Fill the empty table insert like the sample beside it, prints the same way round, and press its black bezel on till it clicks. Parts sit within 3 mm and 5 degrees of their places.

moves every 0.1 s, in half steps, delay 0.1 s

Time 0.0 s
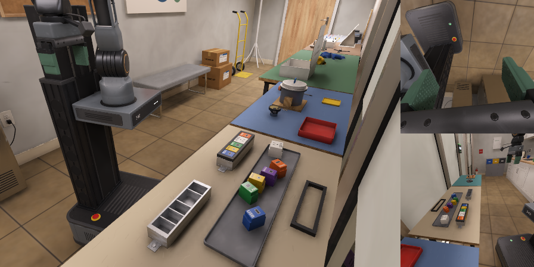C529 R414542408500600501472500404094e411481492

hold
B504500499
B513500495
B525500490
B538499486
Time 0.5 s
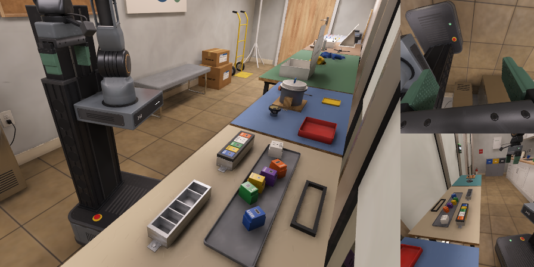C529 R418542406500600501470500405094e416481491

B548499482
B555499480
B559499479
B562499478
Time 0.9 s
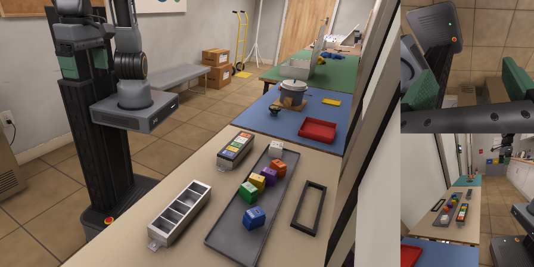C529 R434542398500600501465500406094e438481482

B561499478
B557499480
B551499482
B543499485
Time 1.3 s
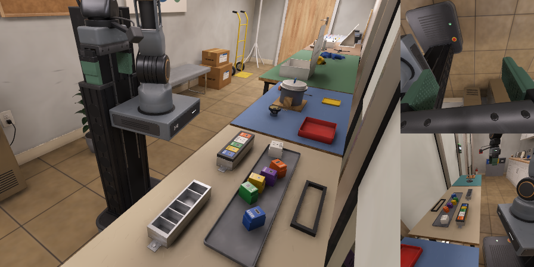C529 R452542387500600501459500409094e460481471

B532500489
B519500494
hold
hold
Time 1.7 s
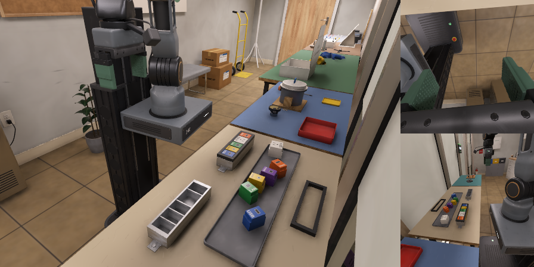C529 R458542383499600501457500410094e468481467

hold
hold
hold
hold
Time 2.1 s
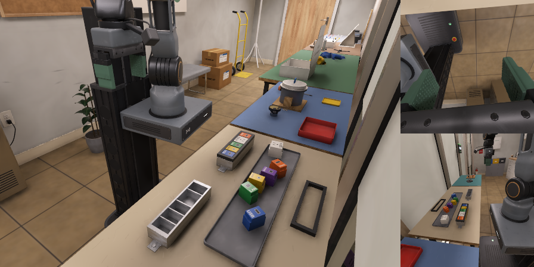C529 R458542383500600501457500410094e468481467

R514508502500496500460
R535516505500492500500
R562530509500484500500
R587542512500478500500
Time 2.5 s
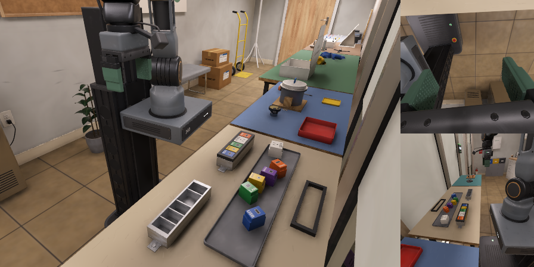C529 R465546385499600501463500407092e469480468

R602550514500474500500
R606552514501474498500
R608552515501474498500
R610554515500472500500
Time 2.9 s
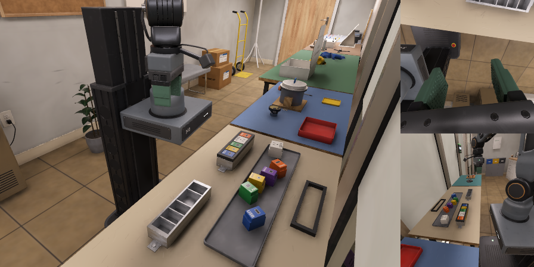C529 R489557388499600501482501402056e471481467

R610554515498472499500
R608554515499472497500
R608552515501472498500
R610552514501472498500
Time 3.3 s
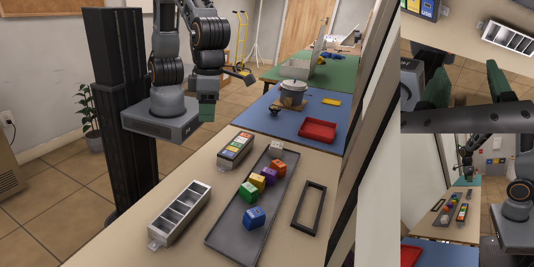C529 R513569392499600500504500400054e478482460

R610552514501472498500
R610552515501472498500
R610552514499472497500
R610554514499472497500
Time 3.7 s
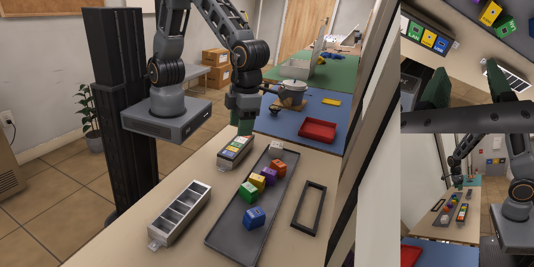C529 R537581395499600500525500403054e490487451

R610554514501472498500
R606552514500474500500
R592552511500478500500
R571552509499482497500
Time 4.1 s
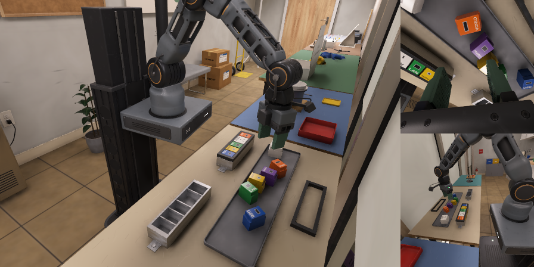C529 R559593399499600500543501410054e505496445

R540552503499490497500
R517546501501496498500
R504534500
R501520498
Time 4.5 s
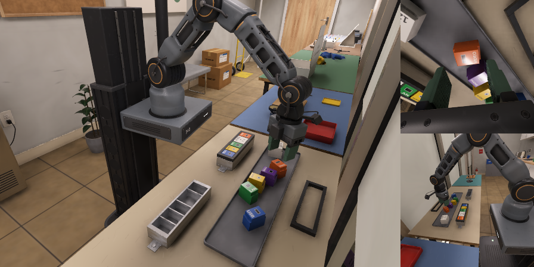C529 R565602400500600501548501412054e511502442

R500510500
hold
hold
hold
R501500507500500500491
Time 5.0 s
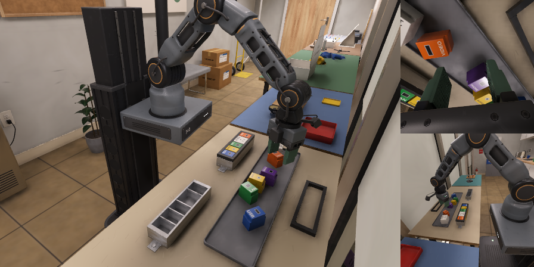C529 R565604400500600501548501412054e512502442

R502500521
R503500546
R505500562
R505500551
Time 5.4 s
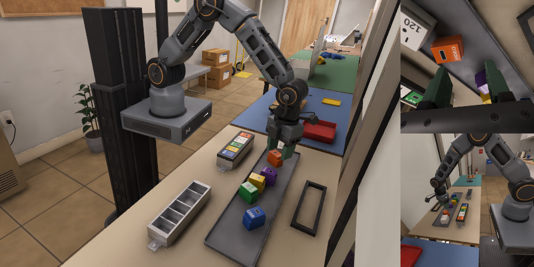C529 R566604409500600500548500412045e511499446

R502500529
R501500512500500500500
hold
R500500500
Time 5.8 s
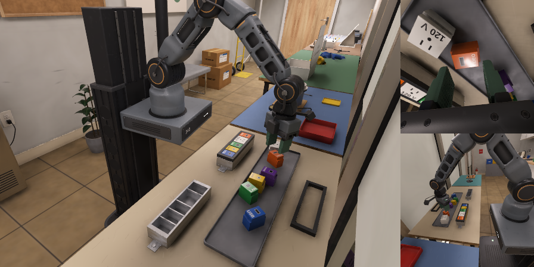C529 R566604413500600500548500412045e511498448

hold
R500500500
R503506503500502500500
R506514505500504500500
R505526504500504500500
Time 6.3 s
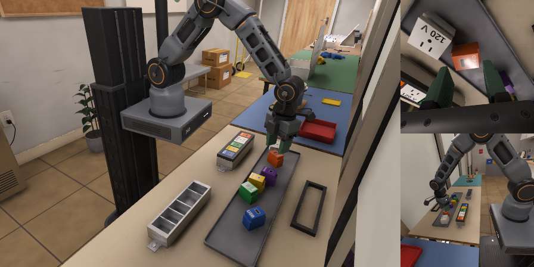C529 R567605413500600500546500411045e512499448

R503532503500502500488
R502528501
R500518500
R500510500
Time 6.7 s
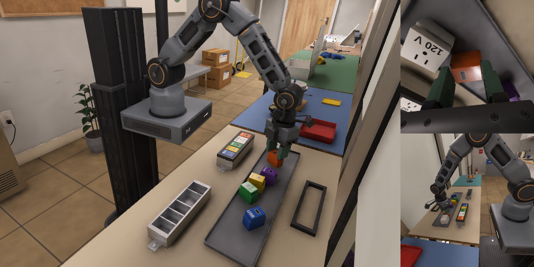C529 R567611414500600500546500411039e515502447

hold
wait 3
R498496499
R498482499
R500454500500502500500
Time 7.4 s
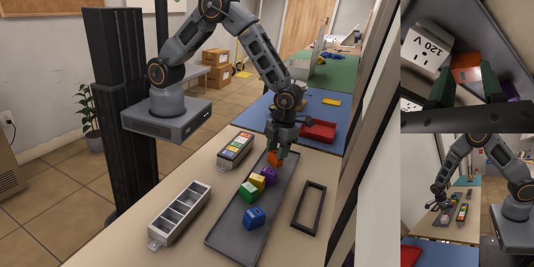C529 R567610413500600500546500411039e514501447

R496436500500504500500
R483442490500520500500
R464458477500540500500
R443478465502562501500
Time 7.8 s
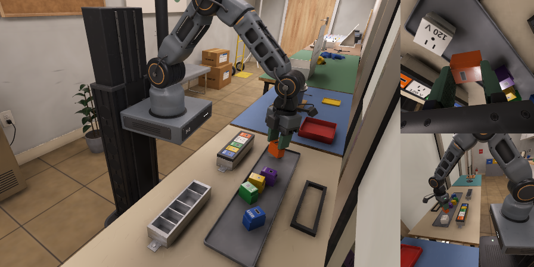C529 R564598412500600500535500406039e507495450

R428492456502582501500
R420498450500590500500
R417500446500594500500
R419500447500594500500
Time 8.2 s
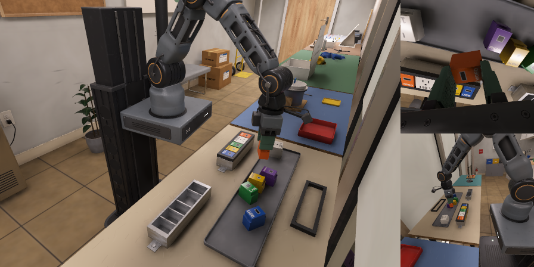C529 R548596402501600500473500404039e499492447

R418500449499594502500
R418500449499594502500
R417500446500594500500
R417500446502594501500
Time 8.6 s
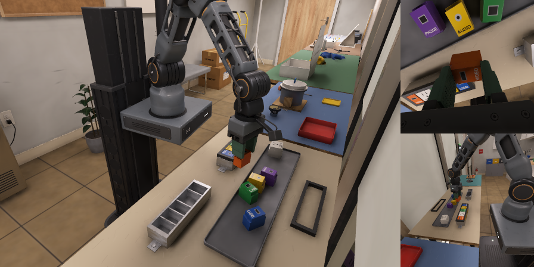C529 R530596390500600500416500446039e491491443

R418500449500594500500
R418500449500594500500
R421500451500592500500
R432500456499580502500
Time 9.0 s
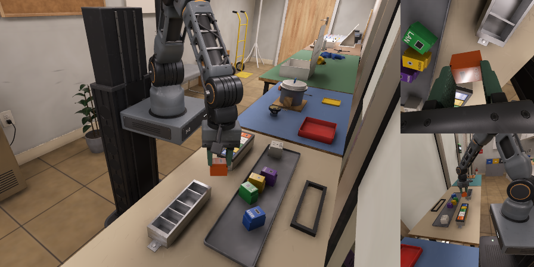C529 R512596378501600500401501516039e484492438

R447500467499560502500
R469504481500536500500
R488508492500516500500
R499516497
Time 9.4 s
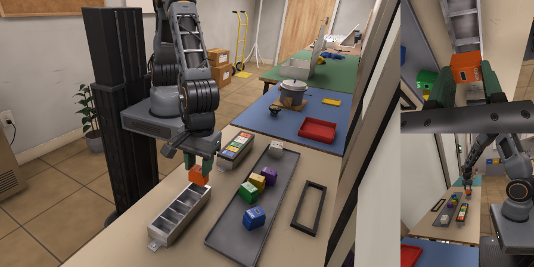C529 R502597372501600500415500553039e482493435

R500520500
hold
R500504500
hold
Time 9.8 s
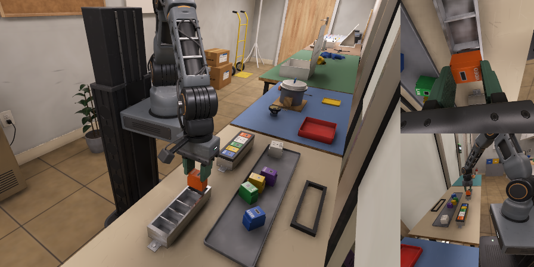C529 R502600372500600500415500553039e482494434

hold
hold
R501500503
R503502503
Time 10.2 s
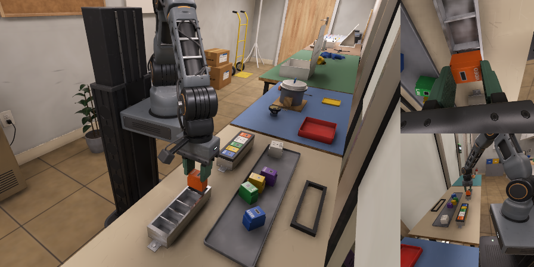C529 R502600372500600500415500553039e482494434

R503504503
R501506503
R501508503
R502508501
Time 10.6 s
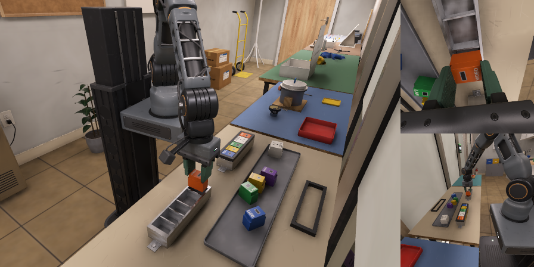C529 R502601373500600500415500553039e483494433

R500508500
R500508500
R500510500
R500510500
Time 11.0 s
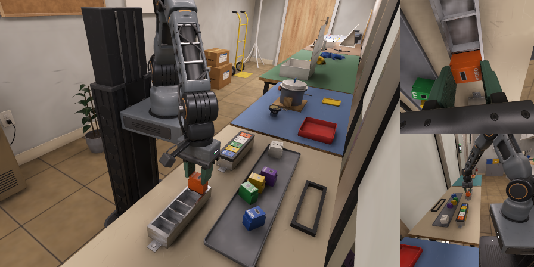C529 R502603373500600500415500553039e483495432

R500510500
R500510500
R500510500
R500510500
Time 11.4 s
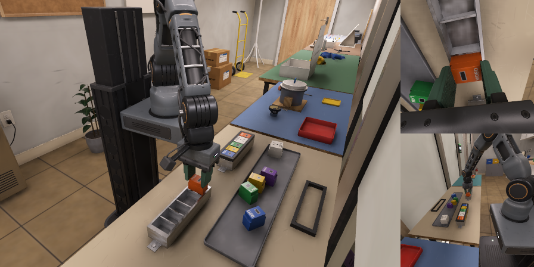C529 R502606373500600500415500553039e483496431

R500508500
R500508500
R500510500
R500510500
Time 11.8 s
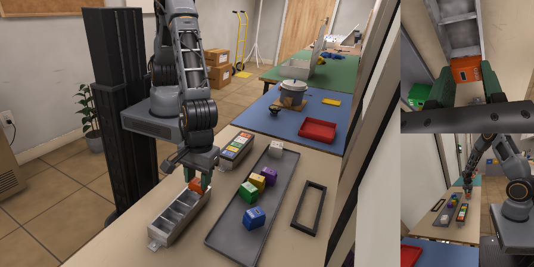C529 R502608373500600500415500553039e484497430

R500510500
R500510500
R500506500
R500504500500500500510
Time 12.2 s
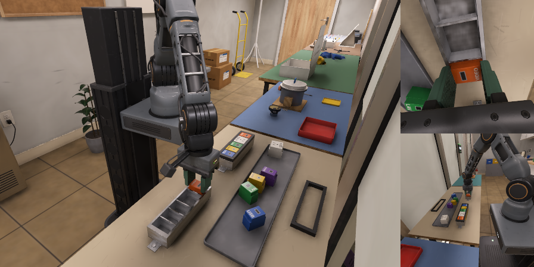C529 R502610373500600500415500553039e484498429

R500502500500500500509
hold
hold
hold
hold
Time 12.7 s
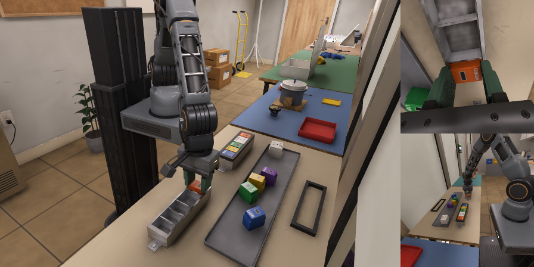C529 R502610373500600500415500553048e484498428

hold
hold
R500488500500500500506
R502474501
R513466510
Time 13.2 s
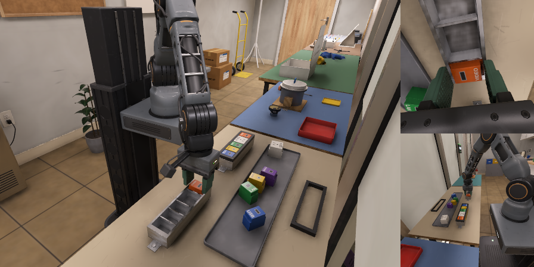C529 R502608373500600500415500553048e484497430

R528466524500498500500
R552478544500496500500
R576494559500496500500
R591500571500494500500
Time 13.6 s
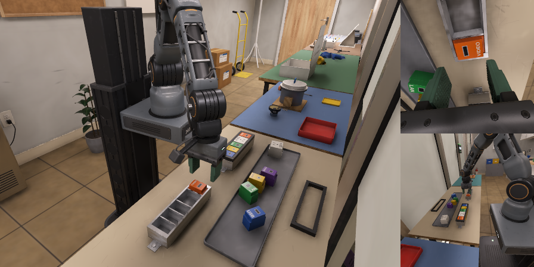C529 R511603380500600500414500551054e487493437

R595500575501494498500
R596500578503494499500
R596500578502494501500
R597500576500494500500
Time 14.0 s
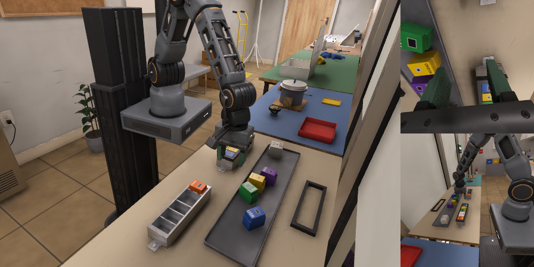C529 R532603397500600500412500547054e496492445

R597500576501496498500
R597500576501496498500
R597500576501494498500
R594500574501494498500
